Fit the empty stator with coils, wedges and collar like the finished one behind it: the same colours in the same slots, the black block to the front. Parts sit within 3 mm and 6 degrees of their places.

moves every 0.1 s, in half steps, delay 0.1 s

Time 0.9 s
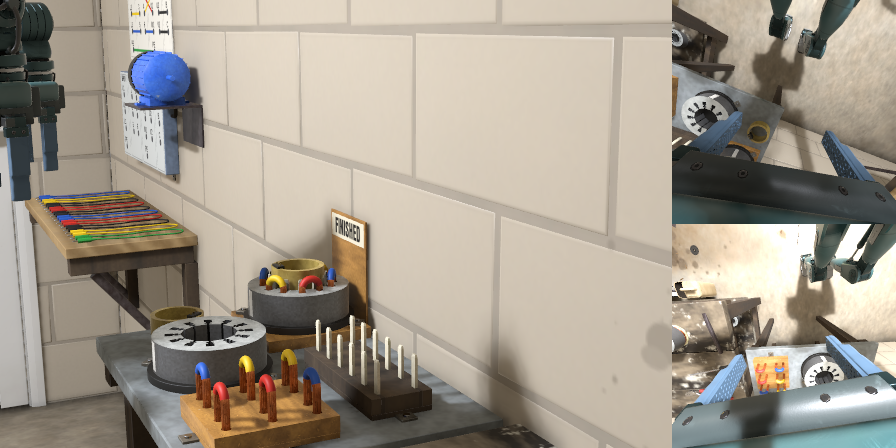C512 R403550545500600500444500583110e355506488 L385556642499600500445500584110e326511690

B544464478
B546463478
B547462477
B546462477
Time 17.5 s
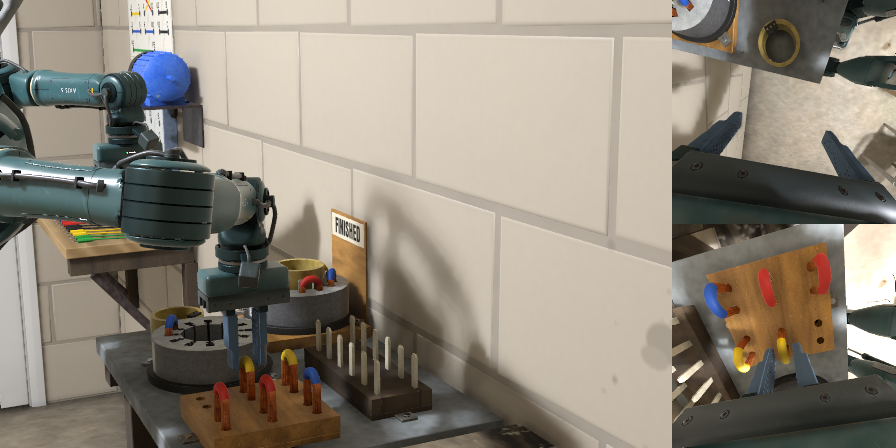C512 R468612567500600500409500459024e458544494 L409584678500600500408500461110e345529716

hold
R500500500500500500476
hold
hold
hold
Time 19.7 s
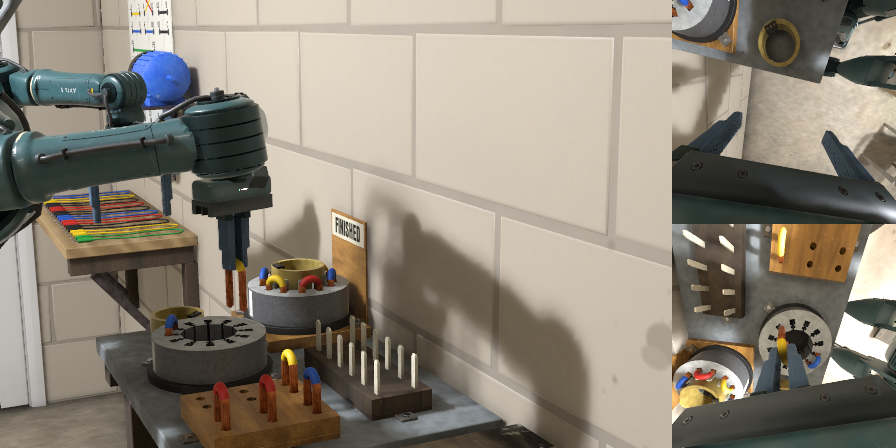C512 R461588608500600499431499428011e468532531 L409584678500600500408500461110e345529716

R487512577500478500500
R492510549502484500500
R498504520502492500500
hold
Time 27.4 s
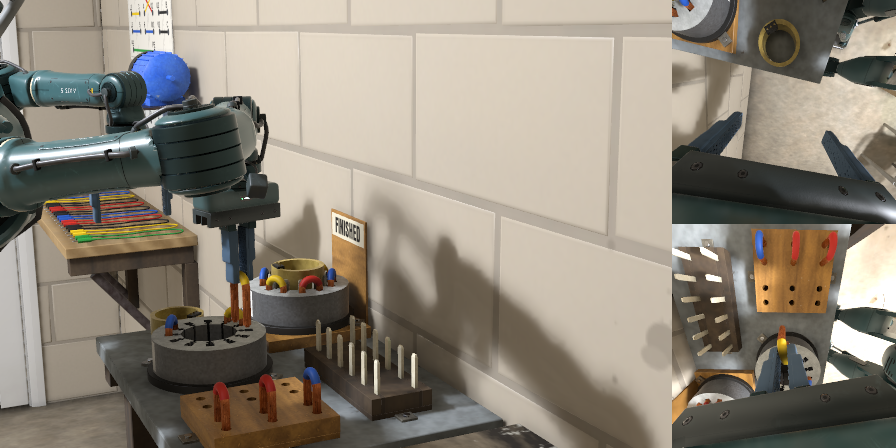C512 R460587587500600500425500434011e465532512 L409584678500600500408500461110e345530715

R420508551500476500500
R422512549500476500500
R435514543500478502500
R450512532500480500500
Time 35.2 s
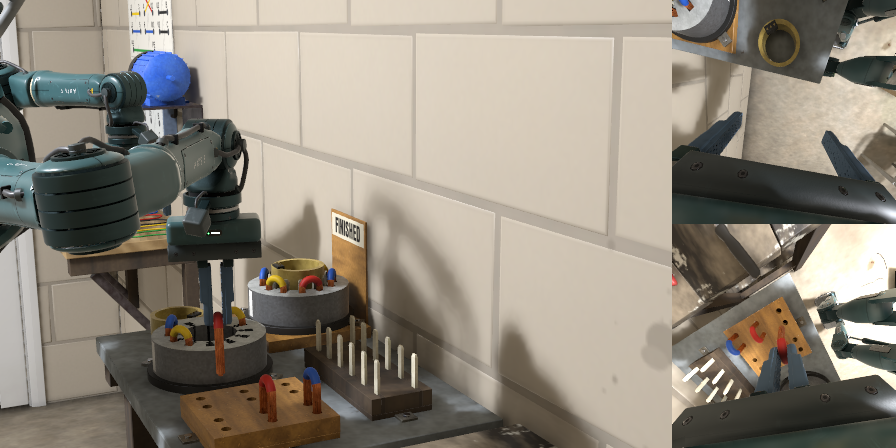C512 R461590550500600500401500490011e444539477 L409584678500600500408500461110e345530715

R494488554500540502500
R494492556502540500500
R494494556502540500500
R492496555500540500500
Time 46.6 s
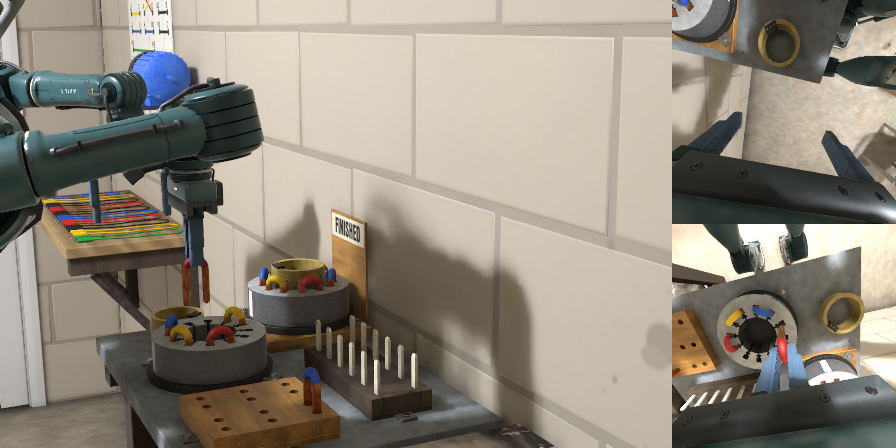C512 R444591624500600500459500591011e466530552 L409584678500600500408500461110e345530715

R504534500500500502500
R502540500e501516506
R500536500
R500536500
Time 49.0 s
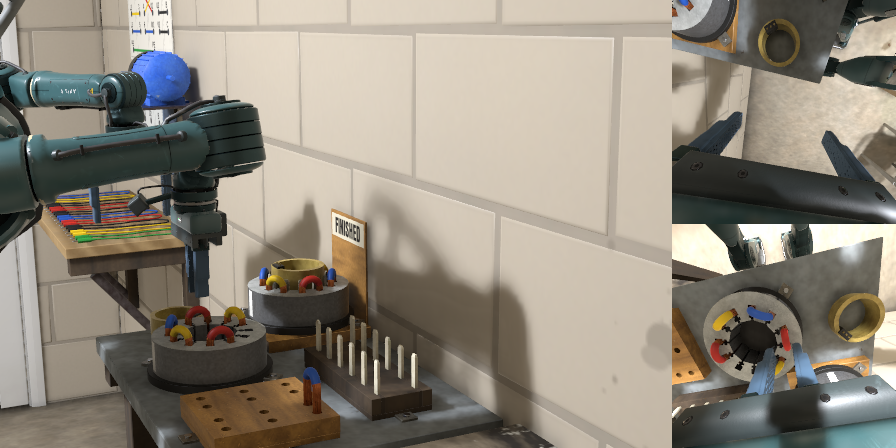C512 R445602623500600499454500589024e467535552 L409584678500600500408500461110e345530715

R541498438500462500500
R542500436500460500500
R542502436500460500500
R542502436500460500500
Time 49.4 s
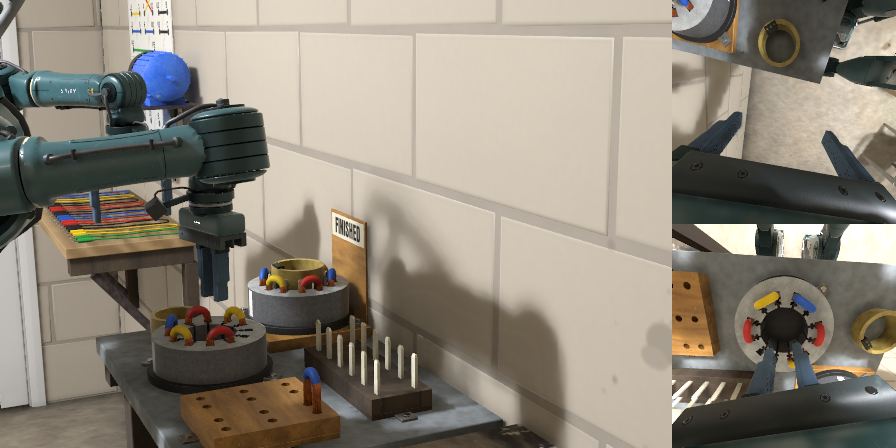C512 R454601609500600500429500571024e469536534 L409584678500600500408500461110e345530715

R542504436500460500500e496498431
R542504436500460500500
R542504436498460500500
R542504436498460500500
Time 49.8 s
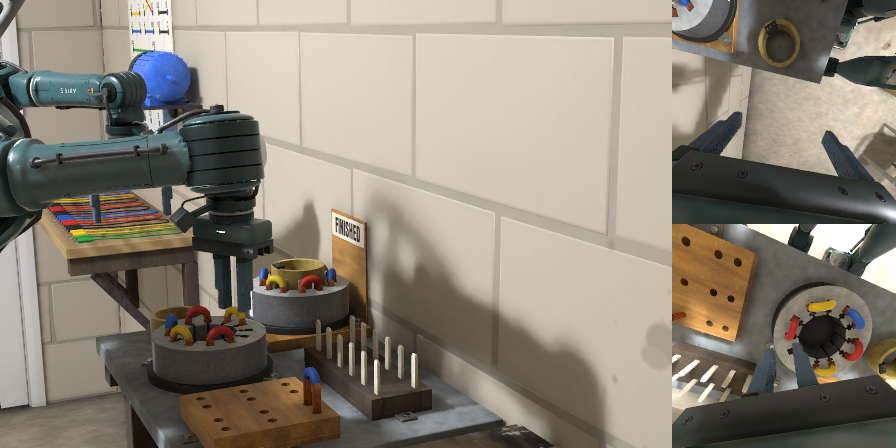C512 R462601597500600500414500551024e468536523 L409584678500600500408500461110e345530715

R544504437500460500500
R542506436500460500500
R542506436498460500500
R542506436498460500500
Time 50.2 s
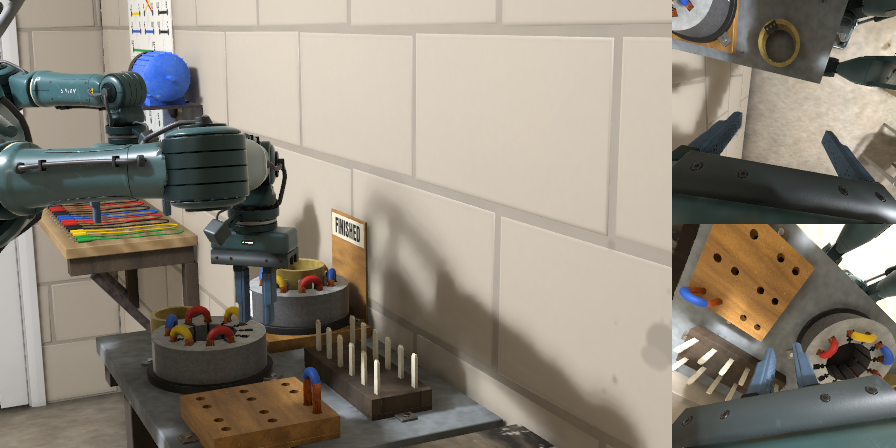C512 R471602584500600500403500524024e465538509 L409584678500600500408500461110e345530715

R544506437500460500500e479498453
R542506436500460500500e477502451
R542504436500460500500e477502455
R541506438500460500500
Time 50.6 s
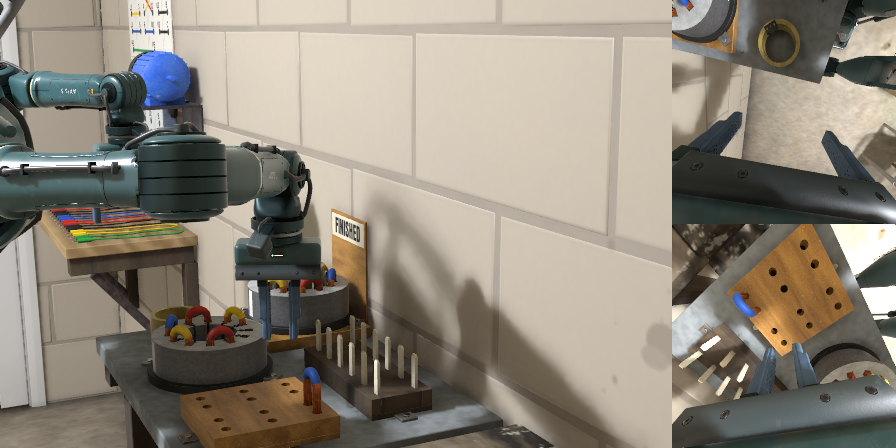C512 R481604569499600500400499491024e459539496 L409584678500600500408500461110e345530715

R541508438500460500500
R534506448498462498500
R524504463498466498500
R514502480500480500500
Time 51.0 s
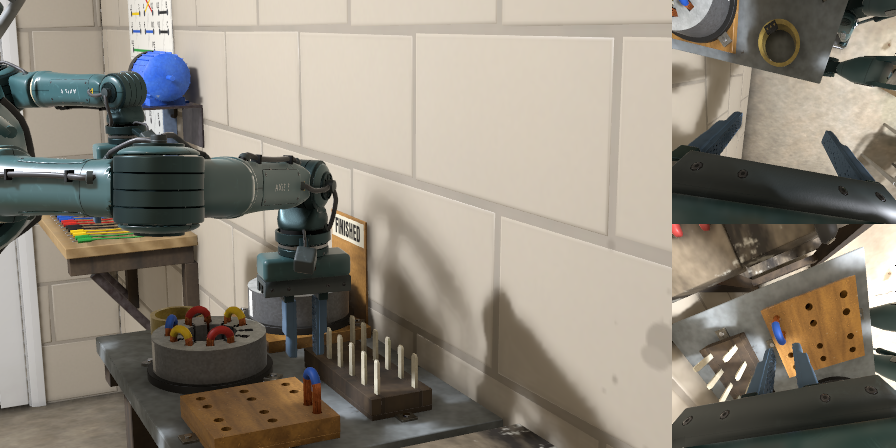C512 R488605558500600500406500467024e456540491 L409584678500600500408500461110e345530715

R505502493500492500500
hold
R500500502
R500502502
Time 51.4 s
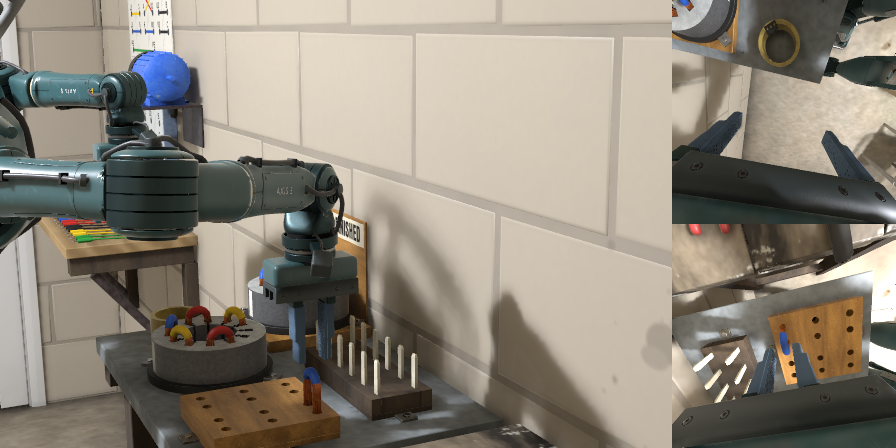C512 R490605555500600499409500458024e455540490 L409584678500600500408500461110e345530715

R498516500500502500500
R498532500
R498532500
R500522500
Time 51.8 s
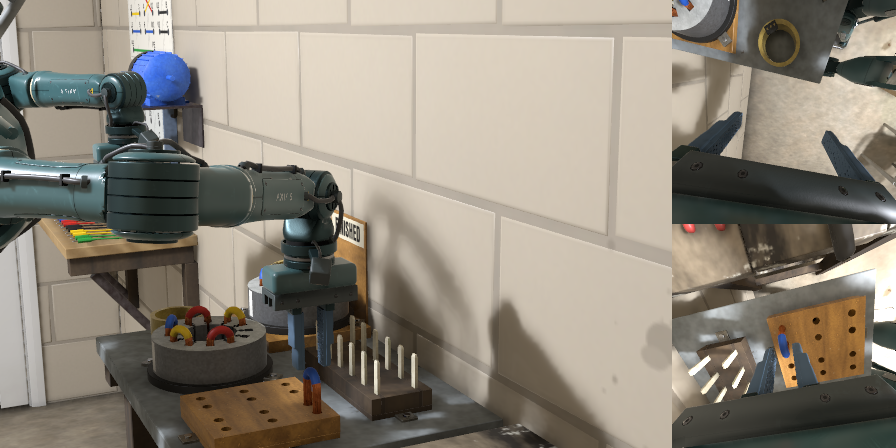C512 R490609555500600499409500459024e455542490 L409584678500600500408500461110e345530715

R500512500
hold
hold
R500500500500500500476
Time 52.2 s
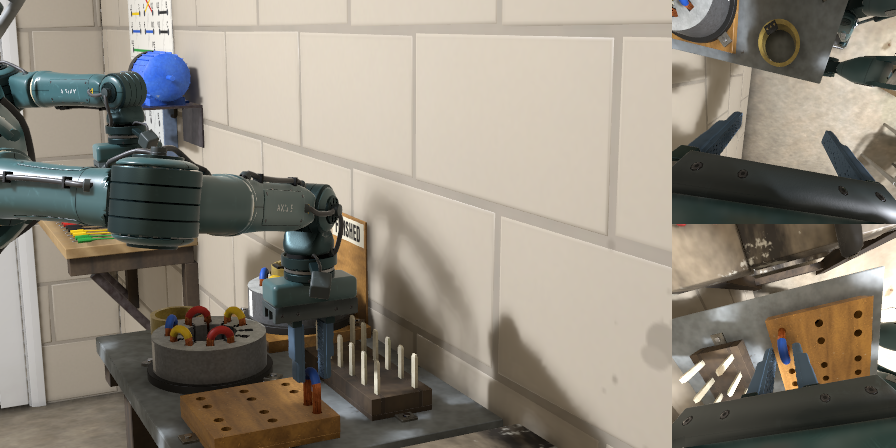C512 R490612556500600499409500459024e456543490 L409584678500600500408500461110e345530715

hold
hold
hold
hold
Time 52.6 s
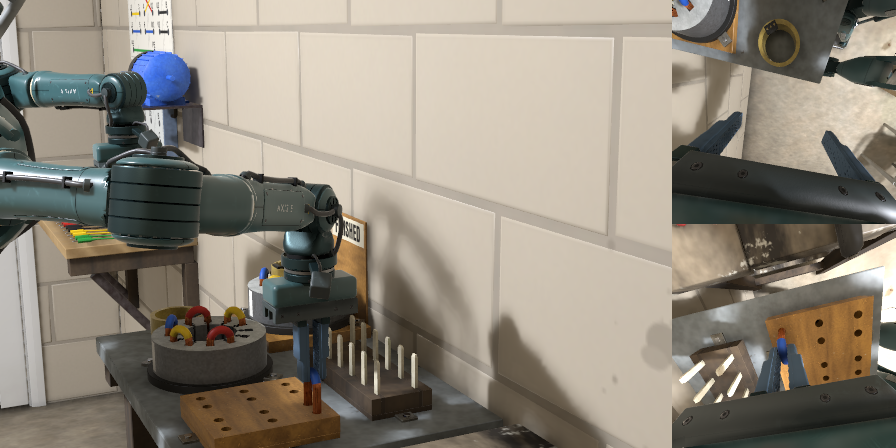C512 R490612556500600499409500459011e456543490 L409584678500600500408500461110e345530715

hold
R500498500
R500486500
R500470500
R500446500
R498428504502502500500e496472498
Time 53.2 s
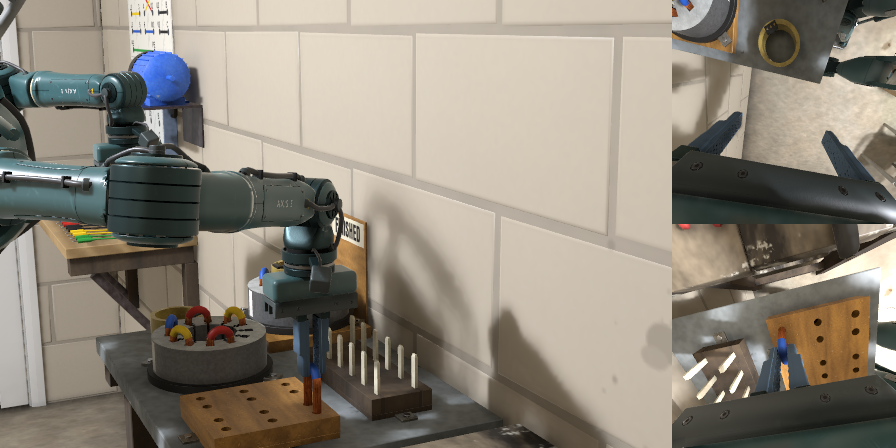C512 R490609556500600499409500459011e455542490 L409584678500600500408500461110e345530715

R492420517500510500500
R484424536500518500500
R470440565500522500500
R457456590500524500500
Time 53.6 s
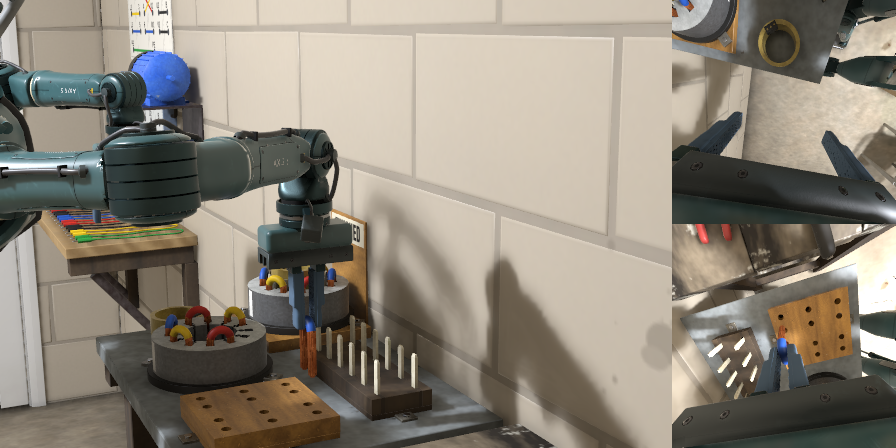C512 R488594559500600500406500465011e456536491 L409584678500600500408500461110e345530715

R452474603500524500500e536476575
R450488605500524502500e533476580
R450498605500526500500e530482586
R449504607500526500500e527488596
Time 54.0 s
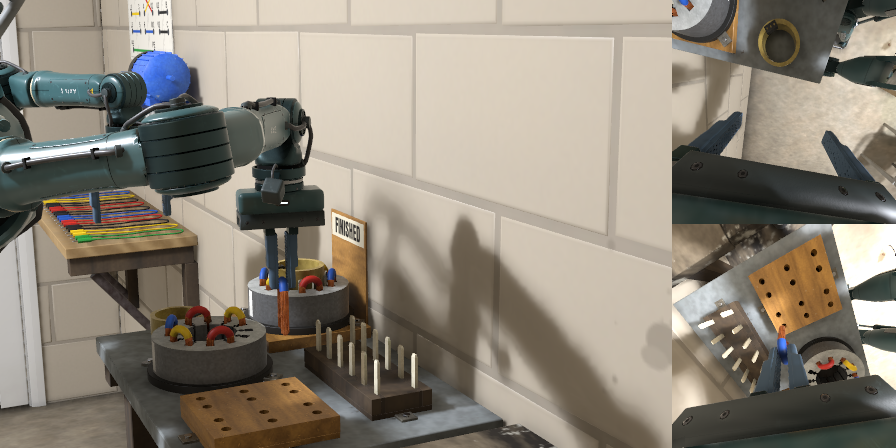C512 R479587579500600499402500482011e463531506 L409584678500600500408500461110e345530715

R451510607502526500500e521492595
R452512603502524500500
R458514586502524500500
R468512565500520500500
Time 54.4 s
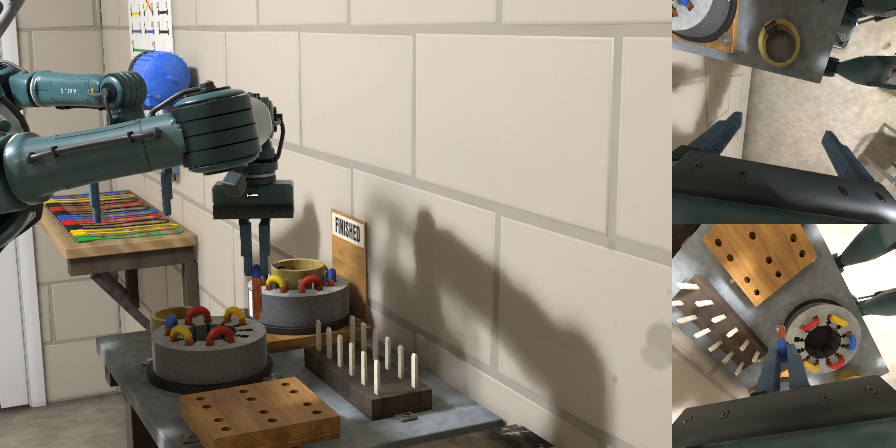C512 R468589601500600499400500500011e467529526 L409584678500600500408500461110e345530715

R486506535500512500500
hold
hold
hold
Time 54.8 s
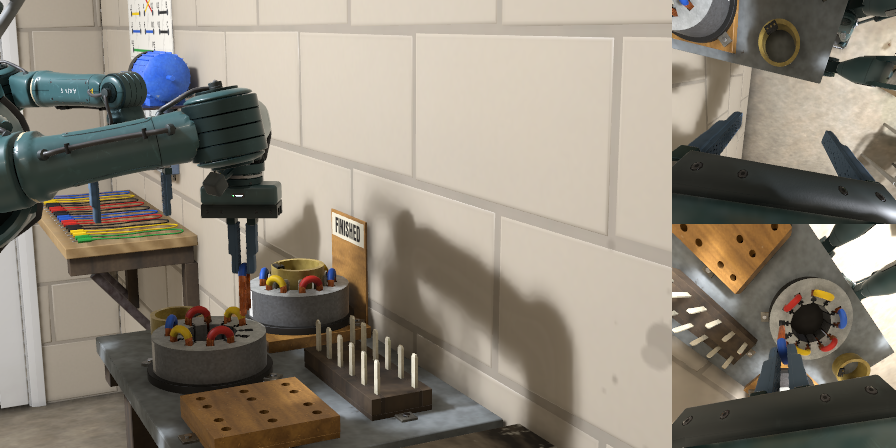C512 R464591610500600499401500510011e468530535 L409584678500600500408500461110e345530715

hold
hold
R500518500
R500536500
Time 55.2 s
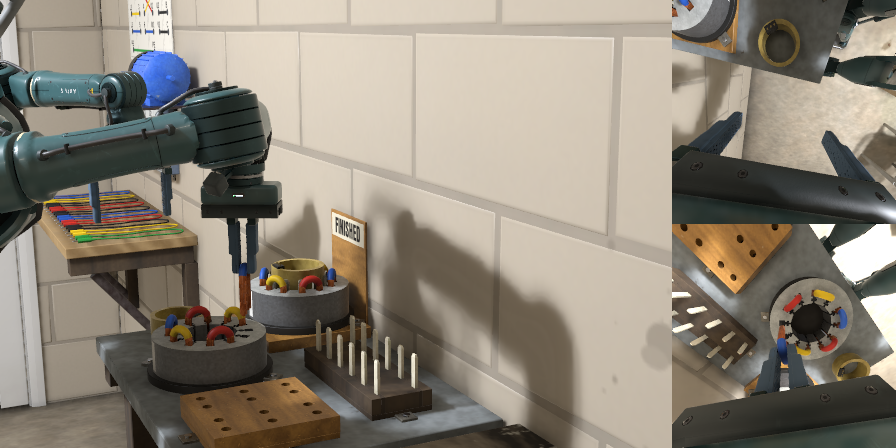C512 R464591610500600499400500510011e468530535 L409584678500600500408500461110e345530715

R500542500
R500536500
R500534500e502512504
R500538500e502514504
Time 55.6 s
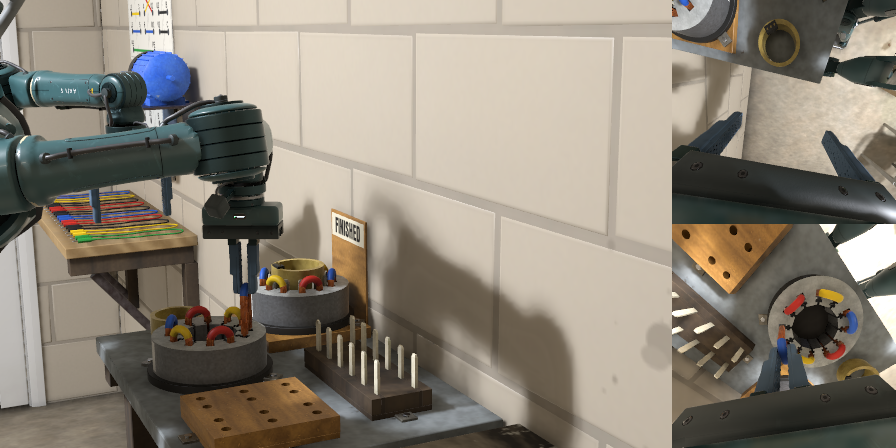C512 R464599610500600499401500510011e469534535 L409584678500600500408500461110e345530715

R500544500e502516502
R500546500
R500538500
R500528500
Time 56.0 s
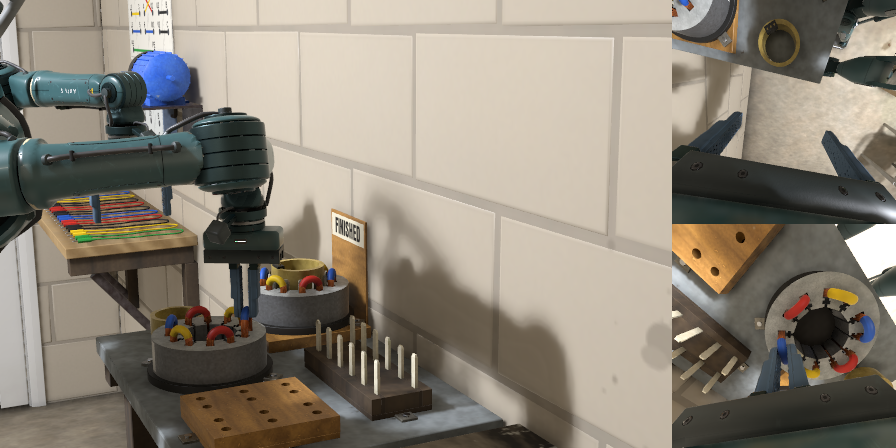C512 R464608610500600499401500510011e469537536 L409584678500600500408500461110e345530715

R498516500
hold
hold
R500502500500500500510
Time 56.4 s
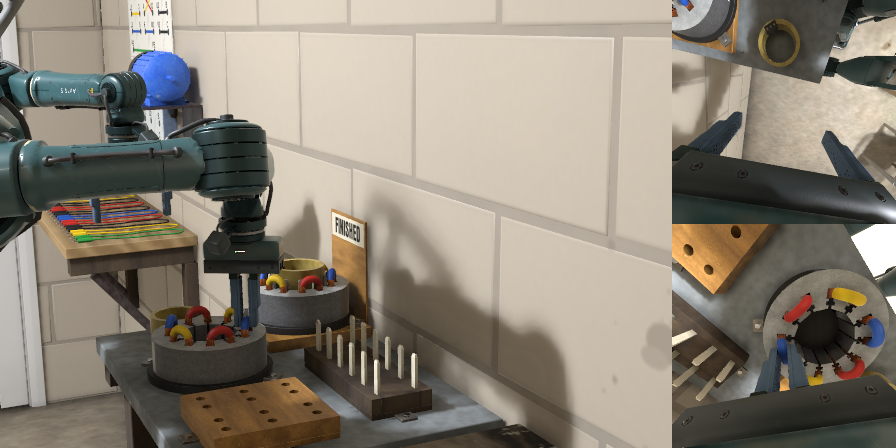C512 R464611610500600499401500510011e469540537 L409584678500600500408500461110e345530715

hold
hold
hold
R500492500
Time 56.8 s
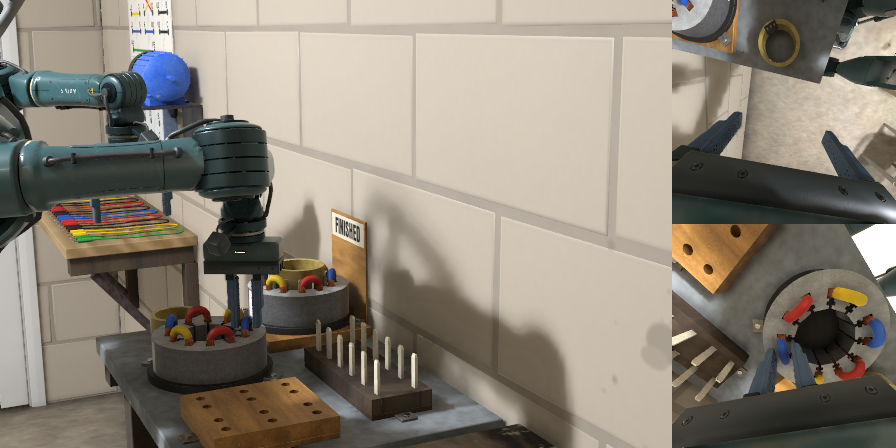C512 R464611610500600499401500510021e469540537 L409584678500600500408500461110e345530715

R500476500
R500462500
R500456500
R502462500500492500500
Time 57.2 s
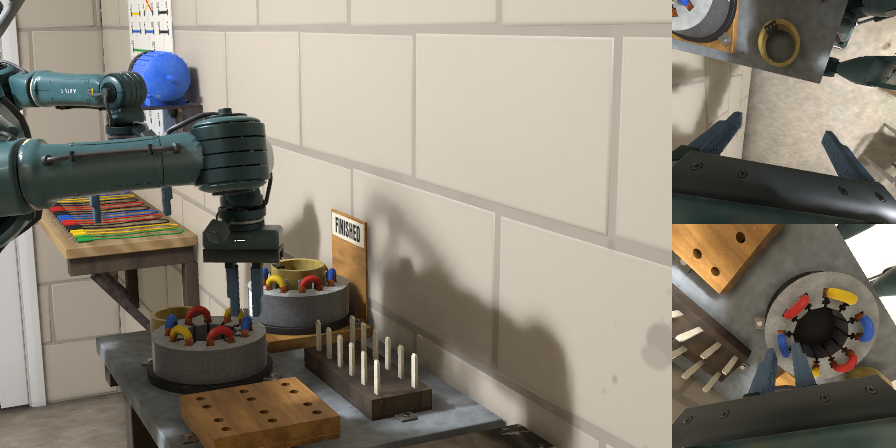C512 R464606610500600500401500510021e469538536 L409584678500600500408500461110e345530715

R506476501500480500500
R510490501500468500500
R514496502500462500500
R518500500500460500500e500500500
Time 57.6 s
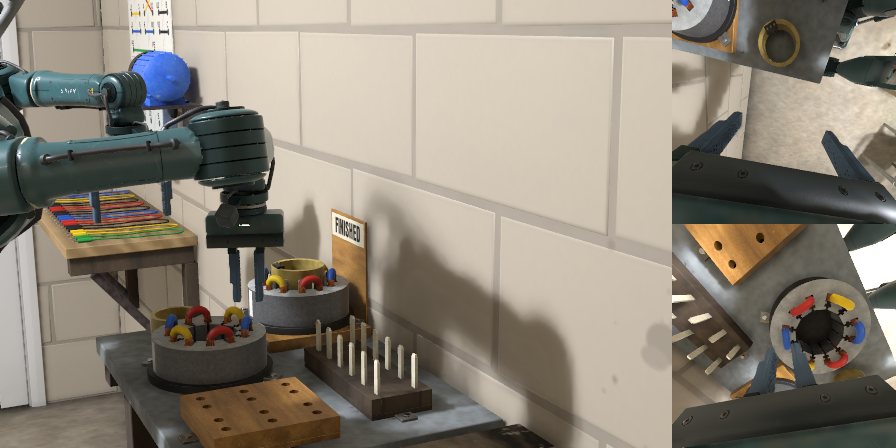C512 R465601610500600500400500493021e469536536 L409584678500600500408500461110e345530715

R518502500500462500500e500500500
R518502502500462500500e500500502
R516502502500462500500e500500502
R516502502500462500500
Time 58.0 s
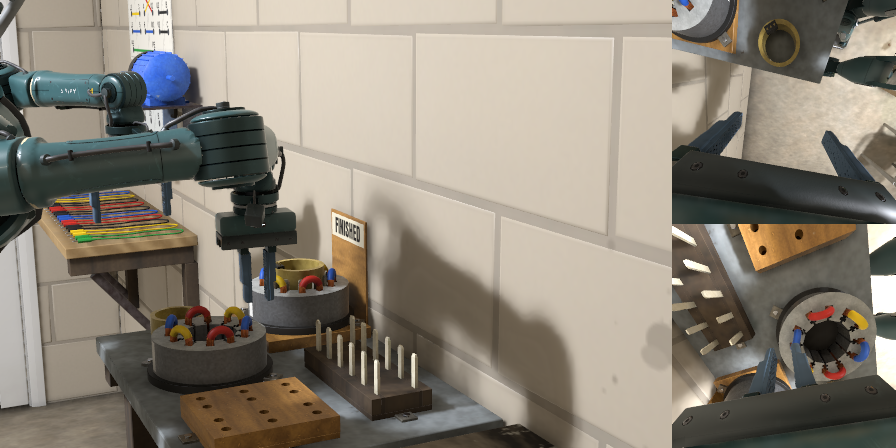C512 R469601610500600500406500466021e469536536 L409584678500600500408500461110e345530715

R516504502500462500500
R516504502500460500500
R516504502500460500500
R516502502500462500500
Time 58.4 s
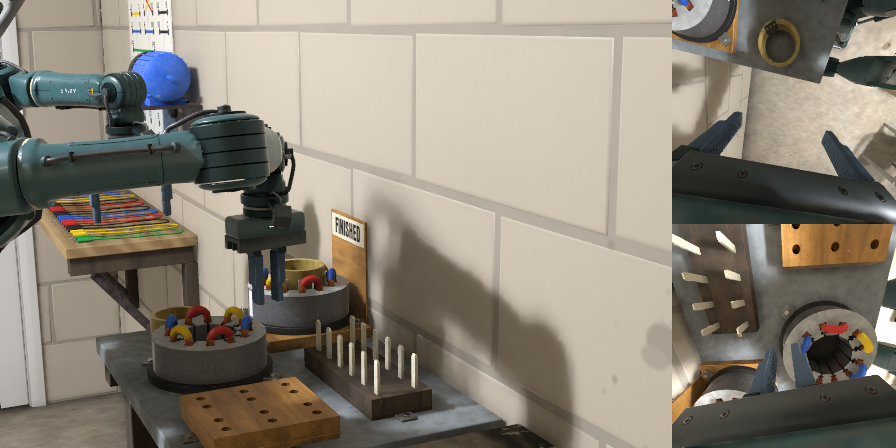C512 R473602611500600500420500440021e469537536 L409584678500600500408500461110e345530715

R516504502500462500500
R516504502500462500500
R516504502500462500500
R518504502500460500500
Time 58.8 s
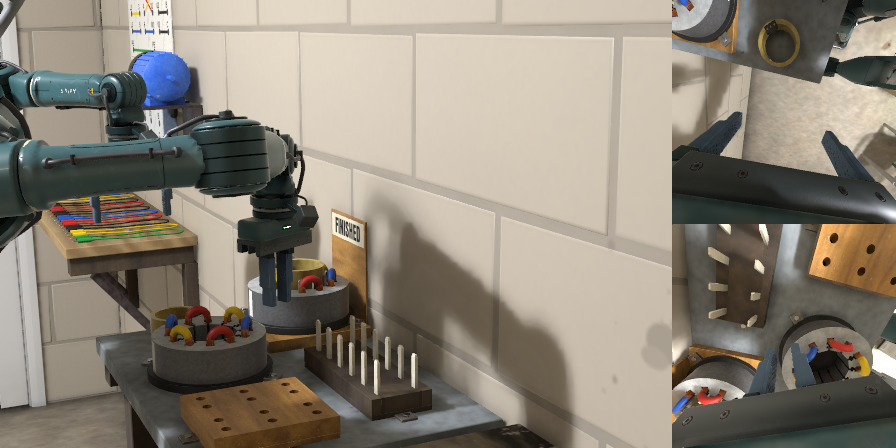C512 R476603611500600500439500421021e469538536 L409584678500600500408500461110e345530715

R518504502500460500500e500498504
R516504500500462498500
R516504500500462498500
R516506502500462500500
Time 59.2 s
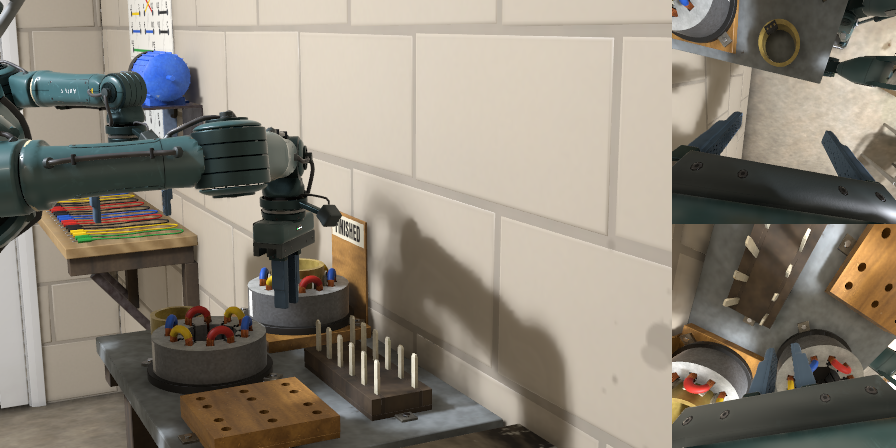C512 R479604611500600500464500407021e469539537 L409584678500600500408500461110e345530715

R518506502500462500500
R516504502500460500500
R516504500500462500500
R516506502500462500500
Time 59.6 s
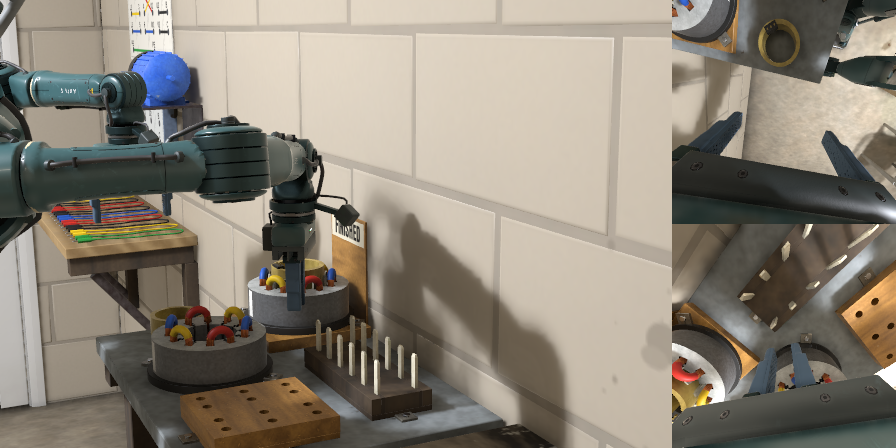C512 R483605612500600500495500400021e469541538 L409584678500600500408500461110e345530715

R516506502500462500500
R516506502500460500500
R516506502500462500500e499500506
R514506502500464500500e499498506
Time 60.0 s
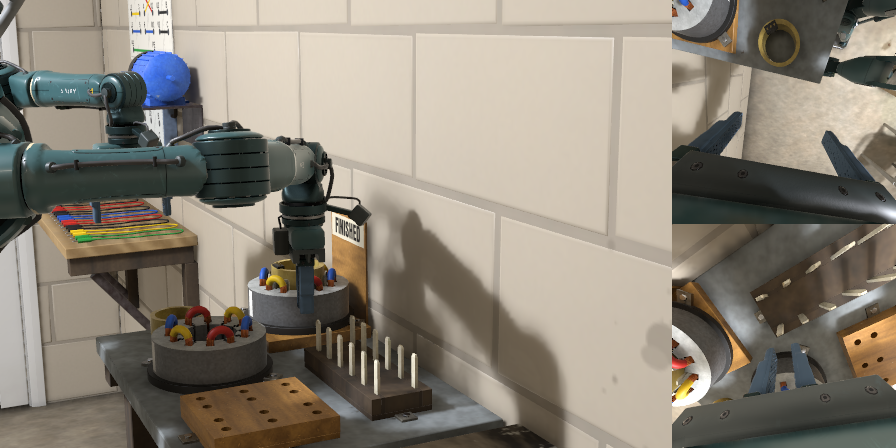C512 R486606612500600500520500402021e469542539 L409584678500600500408500461110e345530715

R510504501500464500500
R508502501500472500500
hold
hold
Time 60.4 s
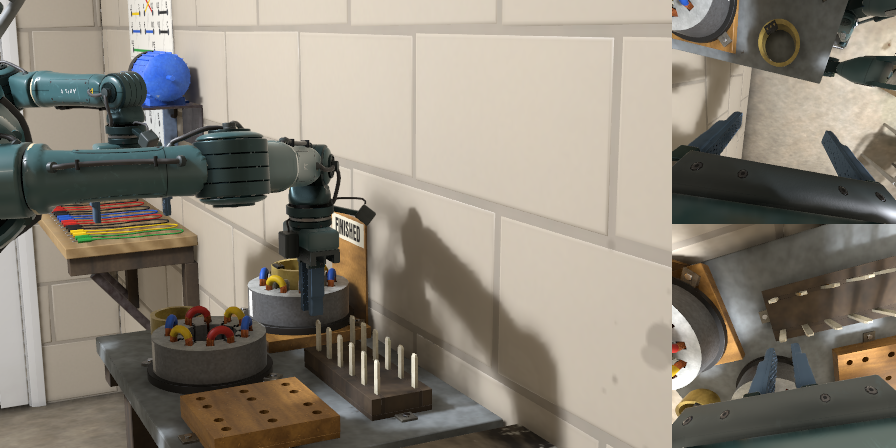C512 R488607612500600500541500409021e469542540 L409584678500600500408500461110e345530715

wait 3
R498500498
hold
R500500498
hold
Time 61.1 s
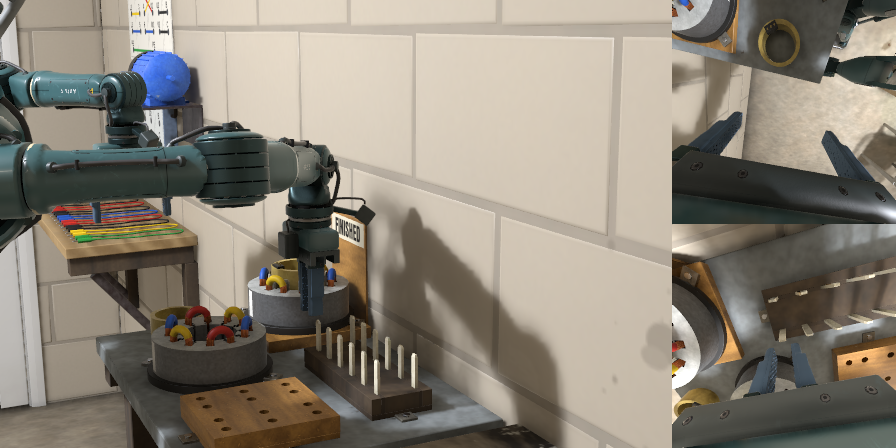C512 R488607612500600500541500409021e469542540 L409584678500600500408500461110e345530715

hold
R502518502
R502534502
R500536502
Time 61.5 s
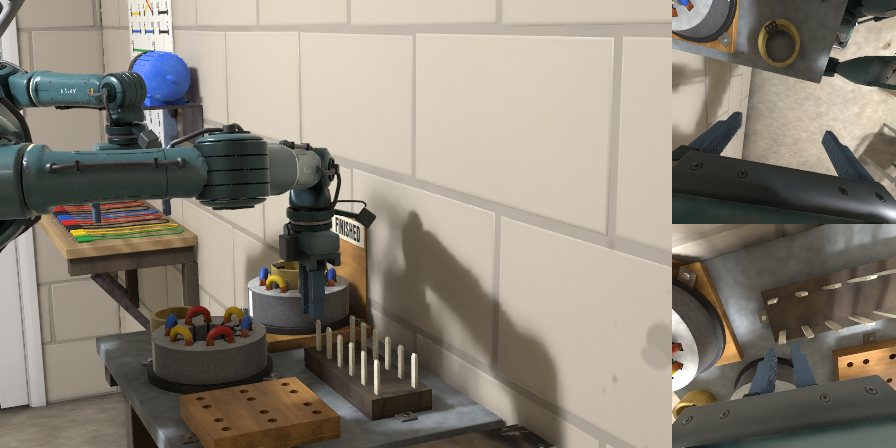C512 R488609612500600500541500409021e469543540 L409584678500600500408500461110e345530715

R502524500502500498500
R500512500
R500504500
hold
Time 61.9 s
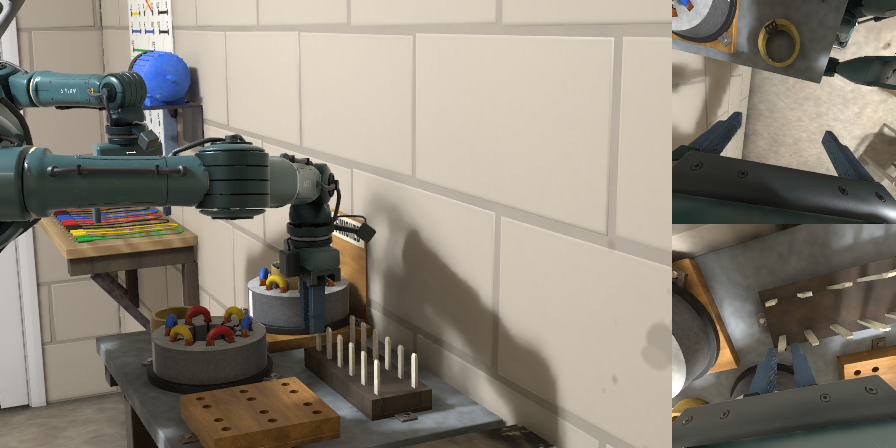C512 R488614612500600501541501409021e469546540 L409584678500600500408500461110e345530715

R500500500500500500479
hold
hold
hold
R500498500
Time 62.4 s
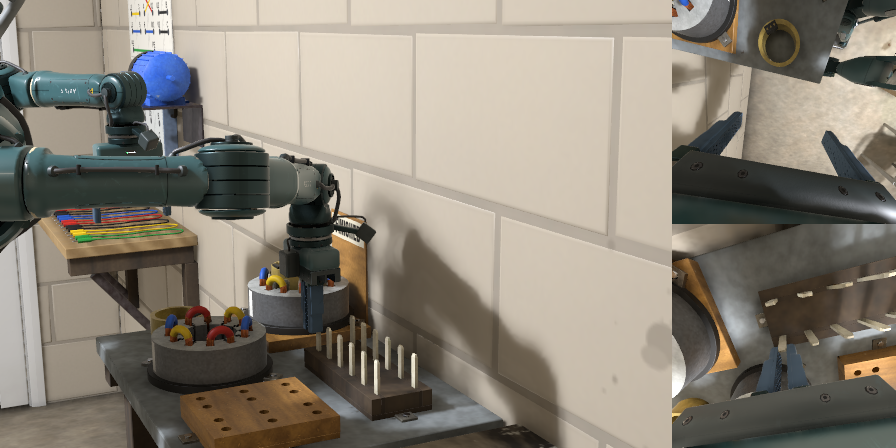C512 R488614612500600501541500409010e469546540 L409584678500600500408500461110e345530715

R500486500
R500470500
R500446500
R498432500500498500500e500460500
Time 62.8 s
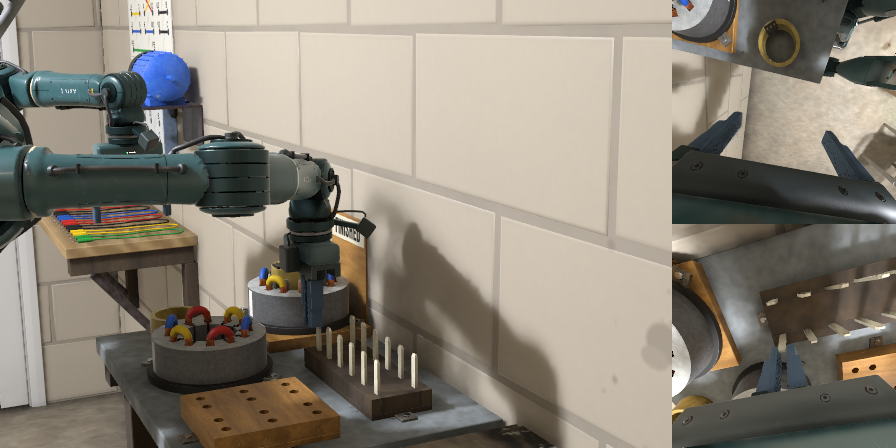C512 R489611612500600501541501409009e469545540 L409584678500600500408500461110e345530715

R496428504500486500500
R487436505498472500500
R469446508498466502500
R450452512500464500500
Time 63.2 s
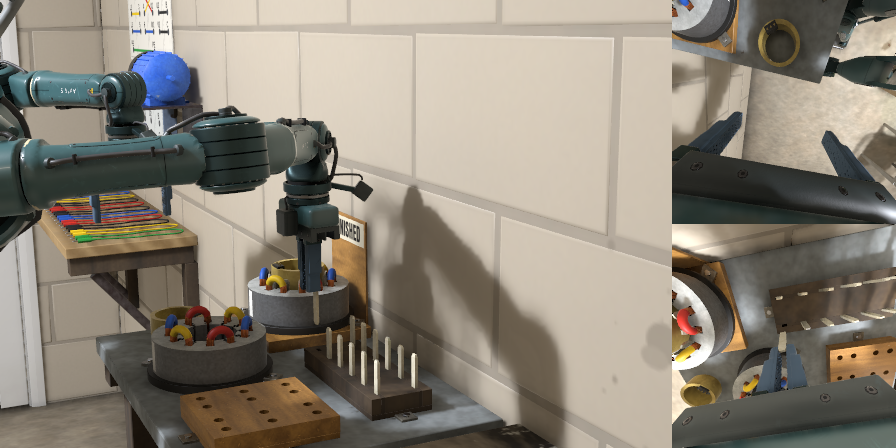C512 R487595613500600500553500415009e469536540 L409584678500600500408500461110e345530715

R436466515500462500500
R428480516500462500500
R426494518500462502500
R426502518500464502500e498496518
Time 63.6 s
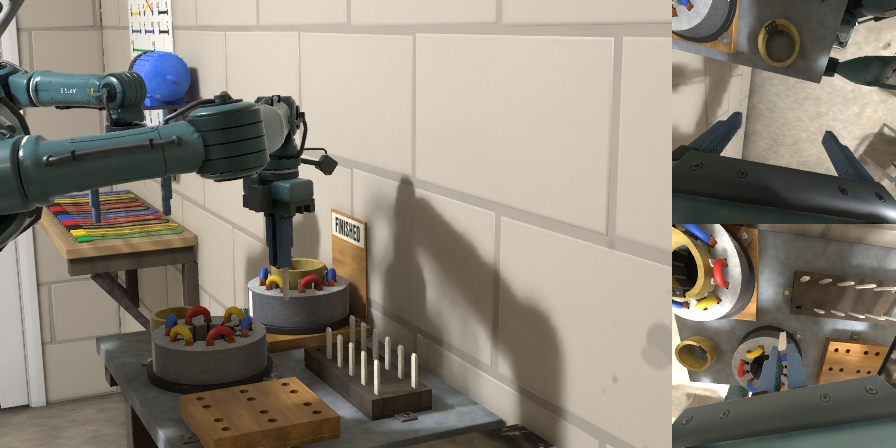C512 R475589615501600500571500430009e468534540 L409584678500600500408500461110e345530715

R424510517500464500500e498498520
R427514518500464500500e497500522
R440516513500466500500e498504520
R457514509500470500500e498504516
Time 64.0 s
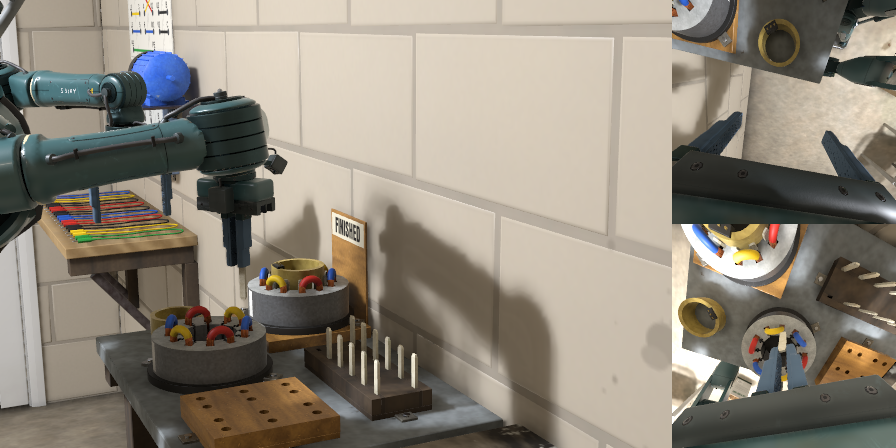C512 R459591619501600500587500452009e468533544 L409584678500600500408500461110e345530715

R477508505500482502500
hold
hold
R500500500500500500500
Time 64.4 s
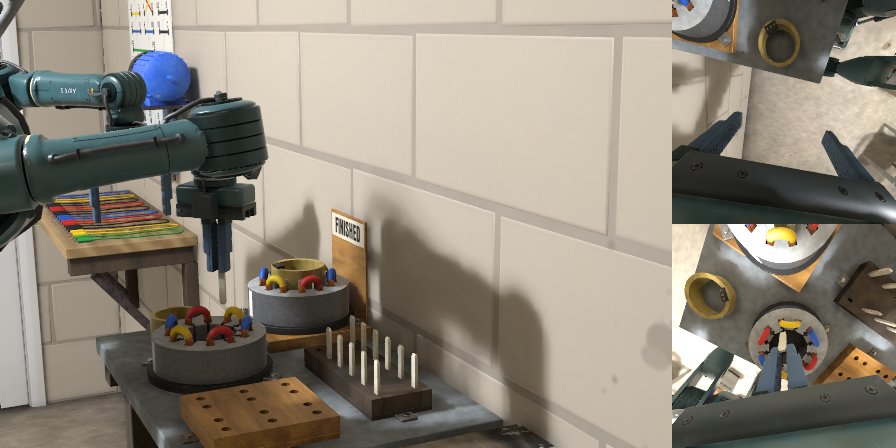C512 R453593620500600500594500465009e468534546 L409584678500600500408500461110e345530715

R500502500
R500516500
R500534502
R500540502502500500500
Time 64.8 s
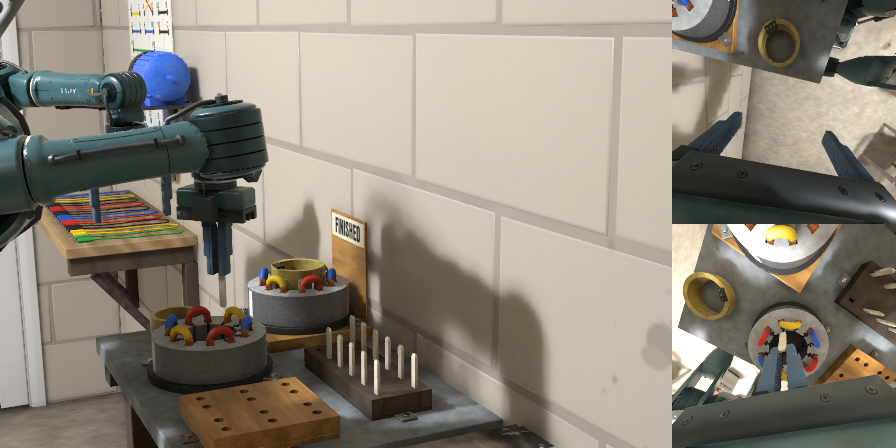C512 R453596620500600500594500465009e468536547 L409584678500600500408500461110e345530715

R502536500
R500536498
R500540498
R500544500
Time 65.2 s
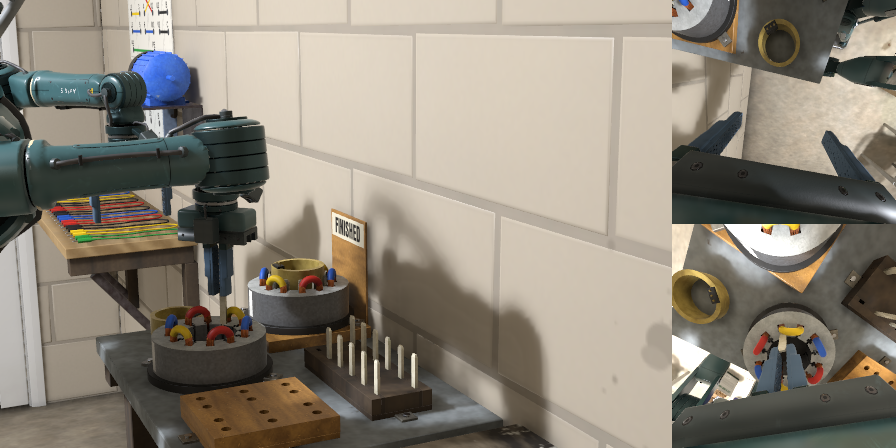C512 R453603620500600501594501465009e468539546 L409584678500600500408500461110e345530715

R500546500
R500540500
R500530500
R500516500
